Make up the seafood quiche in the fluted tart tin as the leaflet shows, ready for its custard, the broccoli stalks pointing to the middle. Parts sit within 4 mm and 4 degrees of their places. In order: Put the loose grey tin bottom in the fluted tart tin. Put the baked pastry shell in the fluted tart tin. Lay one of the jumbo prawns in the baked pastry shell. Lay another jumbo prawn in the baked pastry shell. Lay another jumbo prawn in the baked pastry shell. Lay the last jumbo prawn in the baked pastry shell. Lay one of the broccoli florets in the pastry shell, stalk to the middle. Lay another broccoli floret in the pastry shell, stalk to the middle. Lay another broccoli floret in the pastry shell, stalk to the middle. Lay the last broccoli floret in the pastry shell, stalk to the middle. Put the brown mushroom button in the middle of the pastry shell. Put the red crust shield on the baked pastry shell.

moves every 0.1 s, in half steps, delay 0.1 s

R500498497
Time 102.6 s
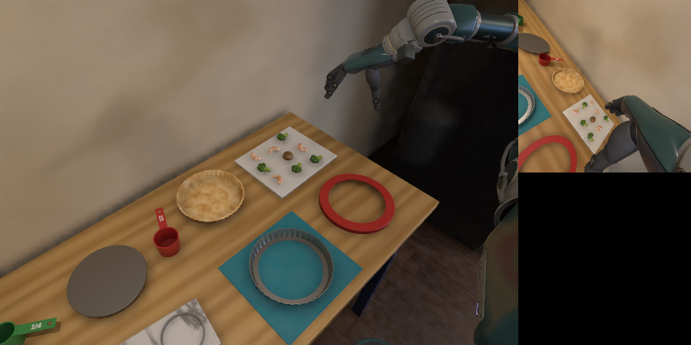C545 R559610420499600500411499546096t515488623i521606624m504606625r487607622l472604602e661577420

E510497
E536491
E567482
E592476
E595475
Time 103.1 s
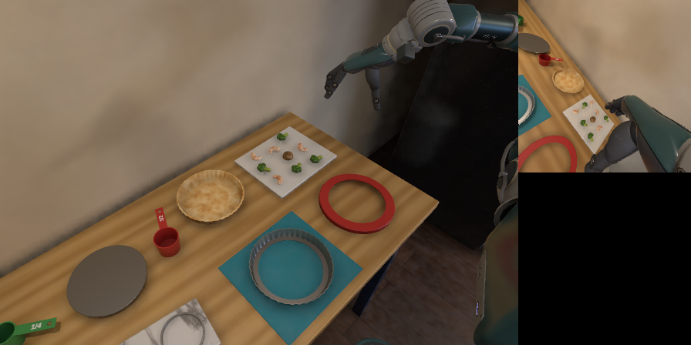C545 R559610420499600500411499546096t515488623i521606624m504606625r487607622l472604602e661577420

E576480
hold
hold
hold
hold
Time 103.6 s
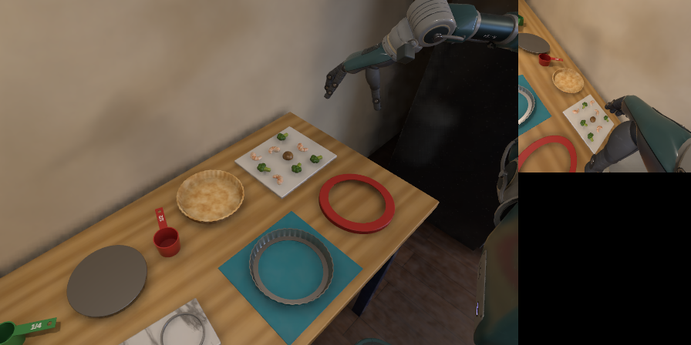C545 R559610420499600500411499546096t515488623i521606624m504606625r487607622l472604602e661577420

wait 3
R501496496
R501484496e502492501
R501466498e502474501
R501448498e502460501
R501444496e502456499
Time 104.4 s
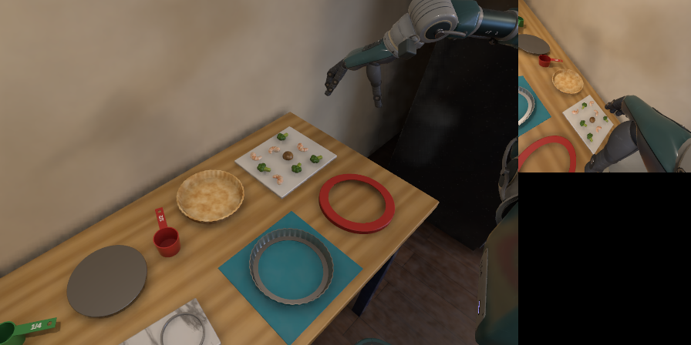C545 R559606420499600500411499546096t515488623i521606624m504606625r487607622l472604602e661574420

R501450496e500460500
R501458496e501466502
R501462498e501468504
R501458498e501464504
R499458496e501464504
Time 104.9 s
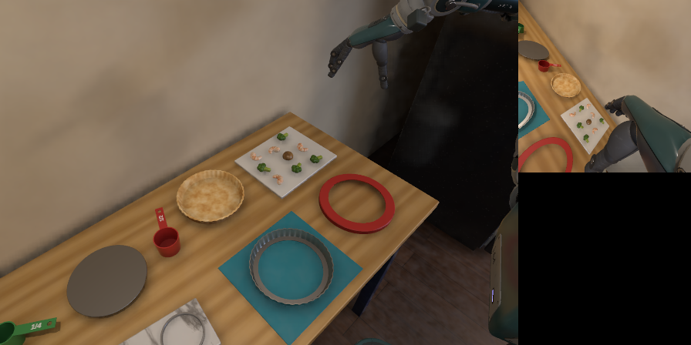C545 R559594420499600500411500546096t515488623i521606624m504606625r487607622l472604602e661563419

R501470496e502474506
hold
hold
hold
hold
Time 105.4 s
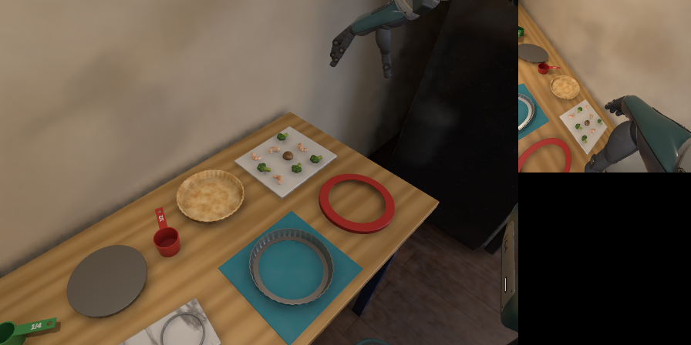C545 R559589420499600500411500546096t515488623i521606624m504606625r487607622l472604602e661556420

hold
hold
B502504497
B505513490
B511526481
B516537473
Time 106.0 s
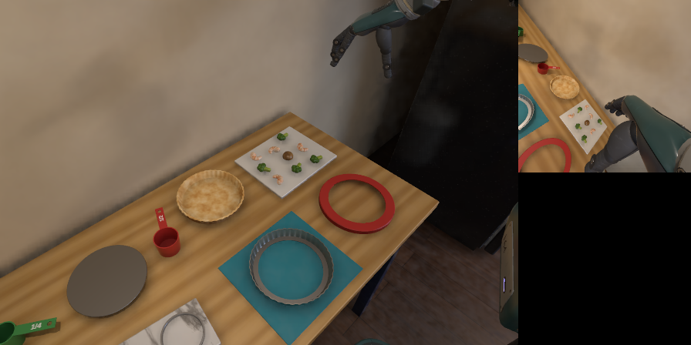C545 R559589420499600500411499547096t515488623i521606624m504606625r487607622l472604602e661556418

B521547466
B524554460
B526560455
B528563453
B529564453
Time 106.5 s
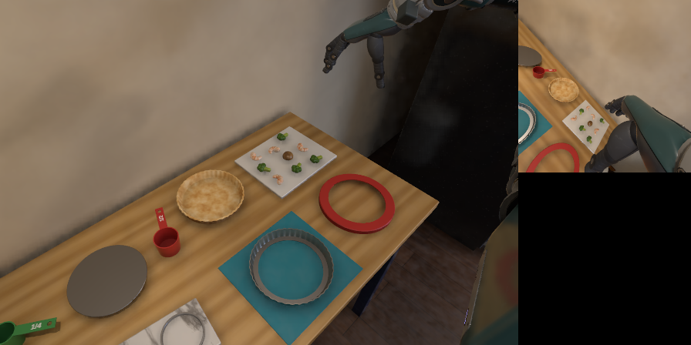C545 R552589410499600500418499557096t515488623i521606624m504606625r487607622l472604602e654556397

B529562454
B526558456
R500500500 B523552460
B520545466
B516536473
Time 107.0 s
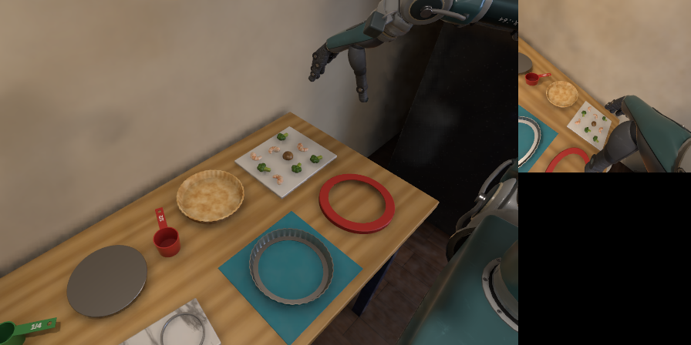C545 R543589400500600500428500569096t515488623i521606624m504606625r487607622l472604602e642557371

B510525481
B505513490
hold
hold
hold
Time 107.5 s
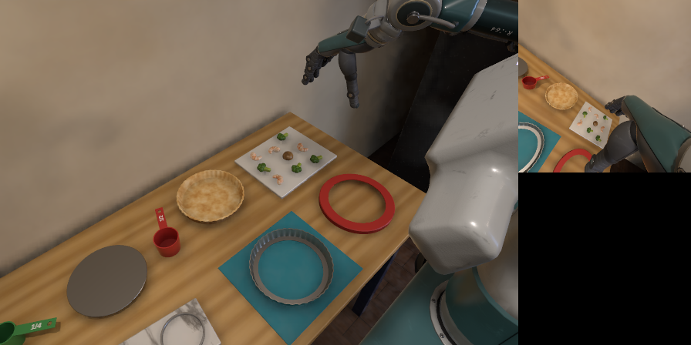C545 R539589396499600500432499573096t515488623i521606624m504606625r487607622l472604602e636557362

hold
hold
hold
hold
hold
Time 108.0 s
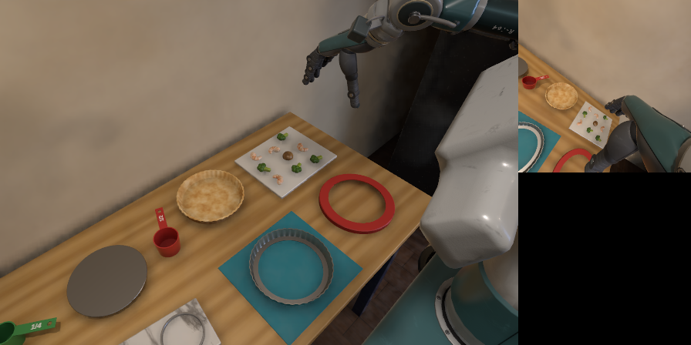C545 R539589396499600500432499573096t515488623i521606624m504606625r487607622l472604602e636556362

hold
Rr500498500
Ri501500500m501500500r500475500l501490505
Ri502500500m502500500r501445484l504460505
Ri502500500r502441459l507438483
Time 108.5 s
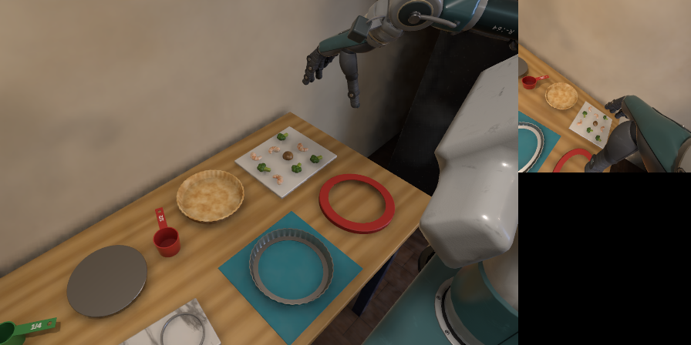C545 R539589397499600500432499573096t515488623i522605624m504606625r487590622l472598606e636556362

Rr502463446l506449456
Rr501488463l503476456
Rr501499485l500498474
Rr501500496l500500494
Rl501500498
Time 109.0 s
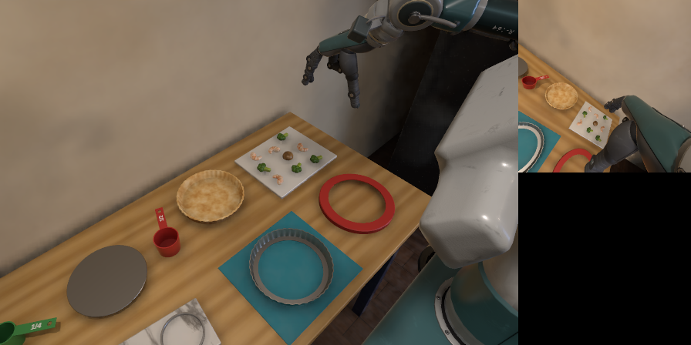C545 R539589397499600500432499573096t515488623i523606624m506606625r490540568l478539562e636556362

R500500497498502501500r500500499l501500498
R506504501497506502500l501500498
R511510504494512505500l500501499
R517516510488516507500e514532502
R521522512483522508500e518538501
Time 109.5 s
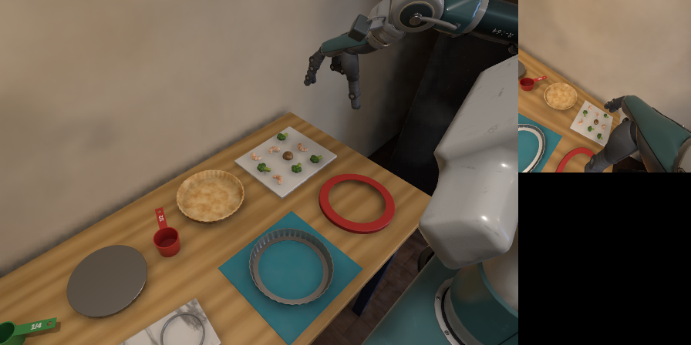C545 R541590398497600497436500577096t515488623i523606624m506606625r490540566l479539560e637558362

R522528513480526510500e517544502
R521536512477530512500e516558505
R518546511472532513500e514570509
R512554509468534511500e506574515
R501558504466534511500e496574521
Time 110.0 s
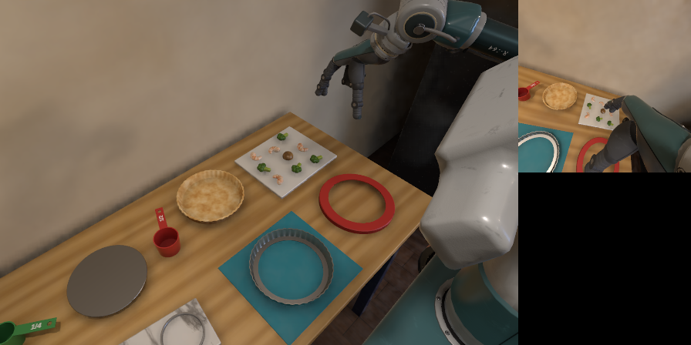C545 R546599401483596478456512589096t515488623i523606624m506606625r490540566l479539560e640570363

R489562498463534510500e491576524
R474566492462532509500e480582527
R460568487462528506500e466576535
R447566480463526500500e456564538
R437558472466524495500e447556540
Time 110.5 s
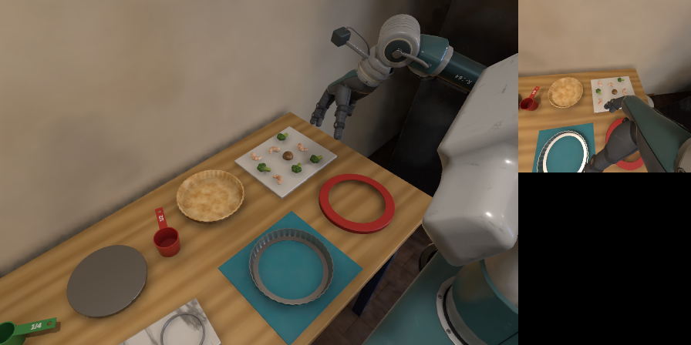C545 R540616399467583455479540589096t515488623i523606624m506606625r490540566l479539560e636590369

R431556464468520491500e438546541
R424550459473518488500e431536542
R422542456479514486500e420522543
R424534455486512481500e416514541
R429528456492512479500e413502538
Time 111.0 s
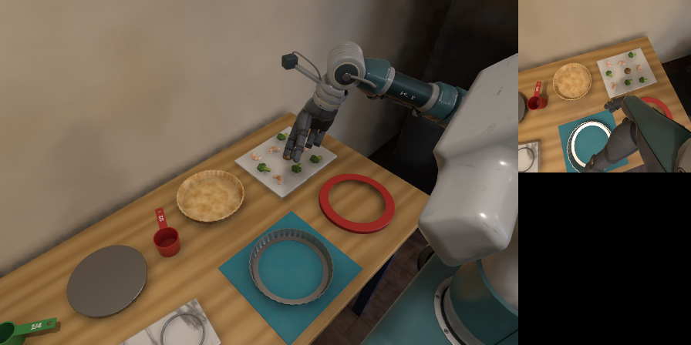C545 R521628390466574441497562579096t515488623i523606624m506606625r490540566l479539560e619601381

R436522458498512477500e415488534
R444518462505512476500e419480528
R452512466508510477500e425472524
R460508473512510479500e429466518
R467504480514510482500e440468513
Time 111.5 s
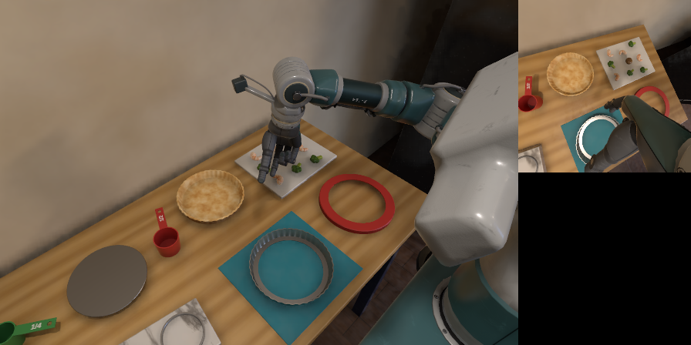C545 R506634381476580445518559578096t515488623i523606624m506606625r490540566l479539560e597598389

R474500485515508484500e447468510
R480500487514508485500e455472506
R487498492513506488500e464472505
R491496494511504492500e474476502
R495498496508504494500
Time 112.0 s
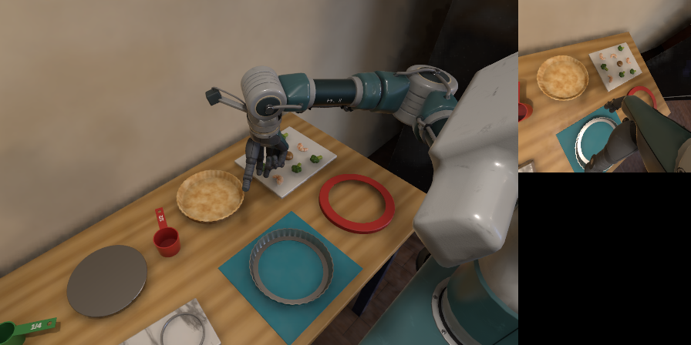C545 R501634379483589457530546583096t515488623i523606624m506606625r490540566l479539560e584590391

hold
R498500497
hold
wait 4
R501498494
hold
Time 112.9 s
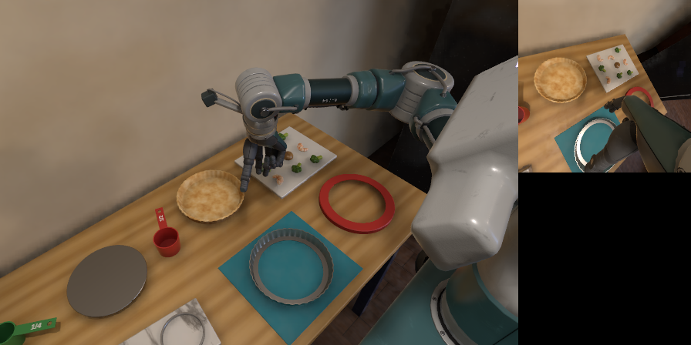C545 R500634379484590459532544584096t515488623i523606624m506606625r490540566l479539560e581588391

R501498494
hold
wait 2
R490504493500504500500t500505501i500491501m500494500
R479512486498510501500t500511501i500486501m500489500
R460526477497520502500t500511501i501486500m500488500
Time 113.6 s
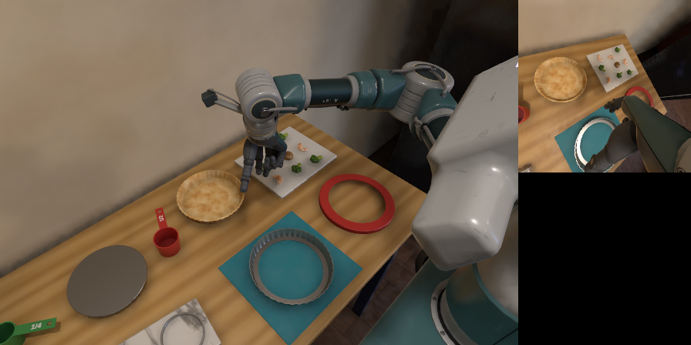C545 R500634378484590459533544583096t515489623i523603625m506605625r490540566l479539560e581588391

R444534469497530502500t500513500i501489500m500488500
R432542463495536504500t500512500i500488500m500488500
R427546460495538504500t500512500i500487500m500488500
R428548457495540504500t500513500i500488500m500488500
R426546458495540506500t500511500i500488500m501488500
